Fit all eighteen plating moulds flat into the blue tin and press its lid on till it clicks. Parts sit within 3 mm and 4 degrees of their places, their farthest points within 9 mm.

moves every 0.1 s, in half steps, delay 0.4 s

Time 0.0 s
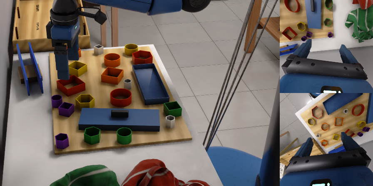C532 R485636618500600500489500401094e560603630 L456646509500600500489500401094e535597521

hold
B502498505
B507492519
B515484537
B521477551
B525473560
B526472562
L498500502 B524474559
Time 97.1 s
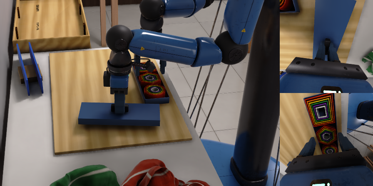C532 R512690585500600500598500519076e558644649 L489691530500600500499500400014e567643541

R490500560 L500498534501534498500
R490500560 L501498536501534498500
R488500559 L501498538500536500500
R488500559 L501498538500536500500
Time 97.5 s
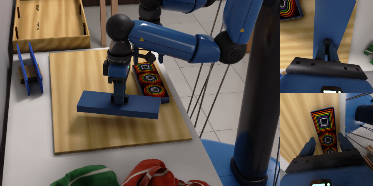C532 R510685594500600499598500519076e561644652 L489685533500600500484500401014e567643541

R489500557 L501500538502534501500
R489500555 L501500538502534501500
R491500550 L501500538500534500500
R491500541 L499498537500534500500
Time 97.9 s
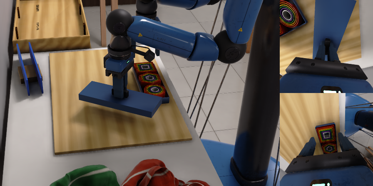C532 R507685607500600499598500519076e568643656 L489684541500600500458500409014e567643542

R494500527 L499498537500534500500
R497500516 L501500536500534500500
L501500536500534500500
R499498502 L499498537502536501500
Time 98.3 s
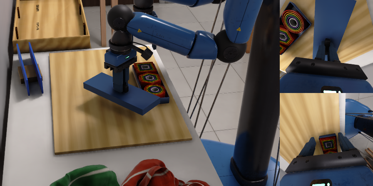C532 R505685619500600499598500519076e574642657 L489685549500600500436500423014e567643543

L499498537502536501500
L501500538500534500500
L500500534500534500500
L501500525500532500500
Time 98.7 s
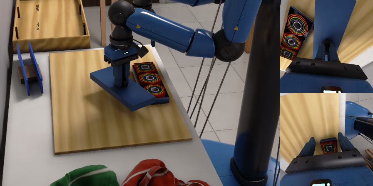C532 R504685623500600500598500519076e575642656 L489685558500600500418500443014e566643545

L501502517500524500500
L501502511500516500500
hold
hold
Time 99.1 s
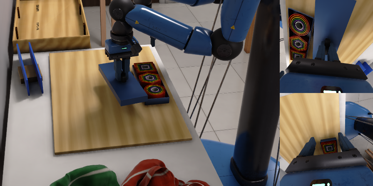C532 R504685623500600500598500519076e575642656 L489685566500600500405500468014e564643546

L500498500
hold
L502498501
L516500509501500498500
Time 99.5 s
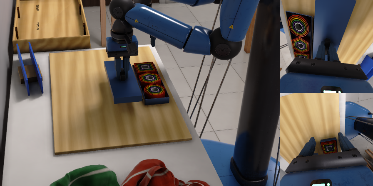C532 R504685623500600500598500519076e575642656 L489685568500600500402500480014e564643547

L533500523501502496500
L553500537504500495500
L569502547504500495500
L571504547504500493500
L564504543504500493500
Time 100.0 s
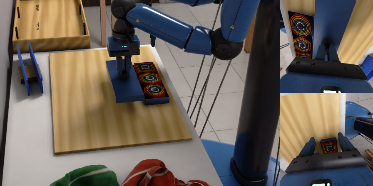C532 R504685623500600500598500519076e575642656 L491685570501600500402501480014e565643546

R500500500 L547506531504500495500
L528508517
L512514508
L505520504
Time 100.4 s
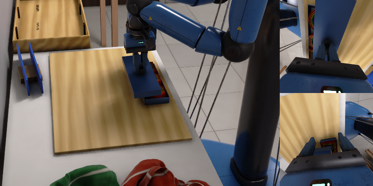C532 R504685623500600500598500519076e575642656 L505686580505600503402505480014e573644545

L501518503
L499512502
L501506503
L503502505
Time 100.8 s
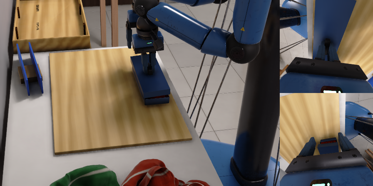C532 R504685623500600500598500519076e575642656 L511688583507600504402507481014e576644544

L503500505
L503500503
L501502503499500504500
L501504503496500507500
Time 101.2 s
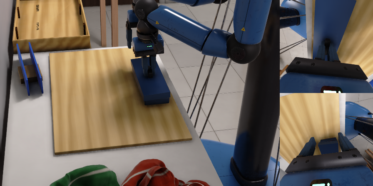C532 R504685623500600500598500519076e575642656 L511691584507600504402507481014e577644543

L502506501495500509500
L502506501498500508500
L502502501499500504500
L500500500
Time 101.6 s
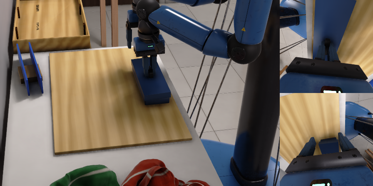C532 R504685623500600500598500519076e575642656 L512691584505600503402506480014e577644543

hold
hold
L500504500
L500508500
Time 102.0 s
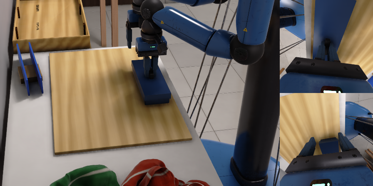C532 R504685623500600500598500519076e575642656 L512693584500600500402500480014e579644542

L502512501
L500516500500500500500
L500520500
L500522500
L501524498
hold
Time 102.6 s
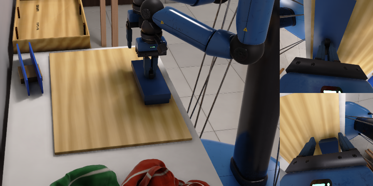C532 R504685623500600500598500519076e575642656 L512693585500600500402500480014e579644542

hold
L500512500
L500504500
L500498500
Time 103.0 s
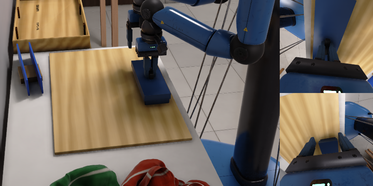C532 R505685623500600500598500519076e575642656 L512693585500600500402500480014e579644542

L500492500
L500490500
L500488500
hold
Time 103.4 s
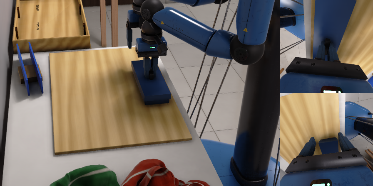C532 R504685623500600500598500519076e575642656 L512693584500600500402500480014e579644542

hold
hold
L499500502
L499504502
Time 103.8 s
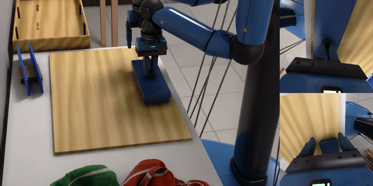C532 R504685623500600500598500519076e575642656 L512692584500600500402500480014e579644542

L502502501
L502500501500500500517
hold
hold
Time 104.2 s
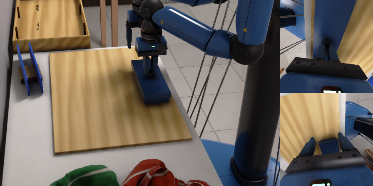C532 R504685623500600500598500519076e575642656 L512693584500600500402500480014e579644542

hold
hold
hold
L501498498
L501486498
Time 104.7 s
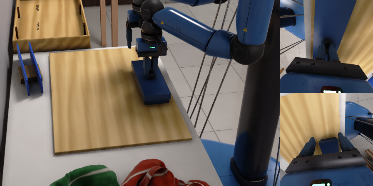C532 R504685623500600500598500519076e575642656 L512693585500600500402500480014e579644542

L500474500
L501464498
L500456494
L499454483503500505500
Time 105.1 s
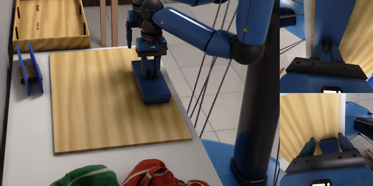C532 R504685623500600500598500519076e575642656 L512693584500600500402500480031e579644542

L499458468505500510500
L501472444503500509500
L501484423500500506500
L502492419
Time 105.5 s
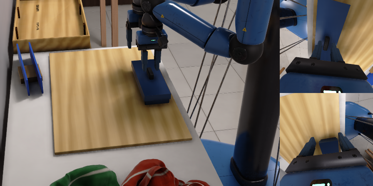C532 R504685623500600500598500519076e575642656 L512685584500600500402500480031e578644543

L502496427
L501500448497500501500
L499500468
L500500485
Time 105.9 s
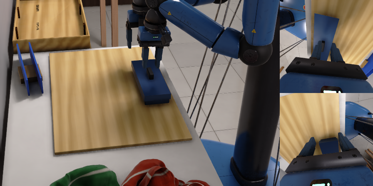C532 R504685623500600500598500519076e575642656 L512678572493600503402494480031e585644539

hold
hold
hold
hold
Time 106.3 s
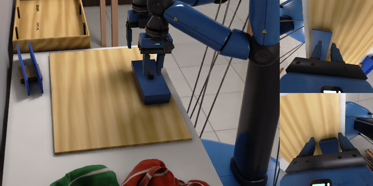C532 R504685623500600500598500519076e575642656 L512678560493600502402493480031e590643539

hold
hold
hold
hold
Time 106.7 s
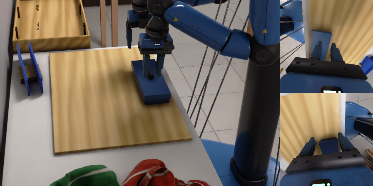C532 R504685623500600500598500519076e575642656 L512678560493600502402493480031e590643539

hold
hold
hold
hold
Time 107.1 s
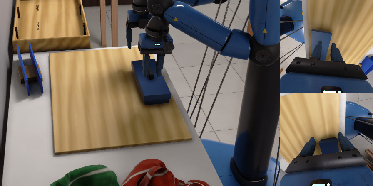C532 R504685623500600500598500519076e575642656 L512678560493600502402493480031e590643539

done
